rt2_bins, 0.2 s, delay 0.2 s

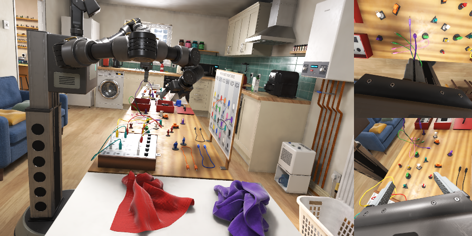R 551 -189 1033, -32 72 -62, 91 41 0, 104. L 432 183 1069, -4 0 -100, -26 -96 1, 2. Base. Camera 363 -1400 1215, 18 96 -23, 98 -16 10

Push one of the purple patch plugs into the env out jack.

0 128 128 128 128 128 128 14 128 128 128 128 128 128 255 128 128 128
